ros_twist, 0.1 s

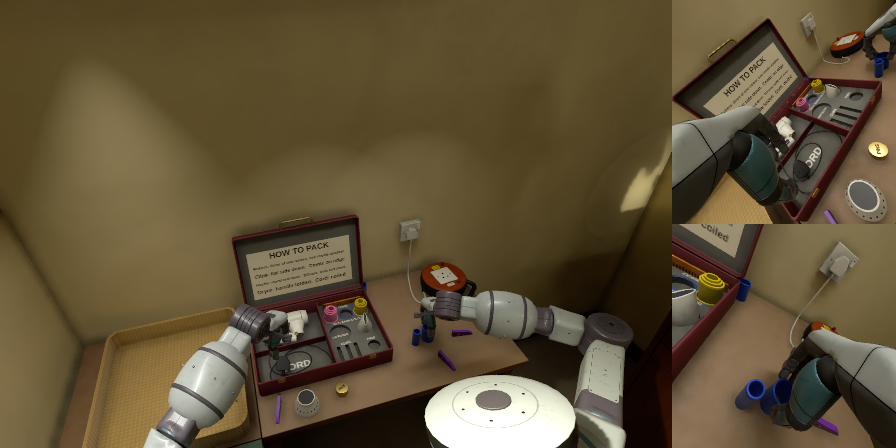R 763 -219 64, -1 -1 -100, 97 -24 -1, 43, tips 21 24 153, 29 87 155, 6 87 155. L 701 332 227, 0 1 -100, -91 42 0, 47, tips 21 -24 154, 30 -91 155, 6 -92 154. Base. Camera -149 355 1249, 80 -21 -57, -27 -96 -3

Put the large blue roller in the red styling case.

right_twist: {linear: {x: 0.000, y: 0.000, z: 0.000}, angular: {x: 0.00, y: 0.00, z: 0.00}}
right_gripper: {position: 0.027}
right_thumb: {thumb_x: -0.001, thumb_y: 0.040, thumb_z: -0.013}
right_index: {index_x: 0.000, index_y: -0.018, index_z: 0.000}
right_middle: {middle_x: 0.000, middle_y: -0.016, middle_z: -0.008}
left_twist: {linear: {x: 0.000, y: 0.000, z: 0.000}, angular: {x: 0.00, y: 0.00, z: 0.00}}
left_gripper: {position: 0.047}
left_thumb: {thumb_x: 0.000, thumb_y: 0.000, thumb_z: 0.000}
left_index: {index_x: 0.000, index_y: 0.000, index_z: 0.000}
left_middle: {middle_x: 0.000, middle_y: 0.000, middle_z: 0.000}
cmd_vel: {linear: {x: 0.000, y: 0.000}, angular: {z: 0.00}}
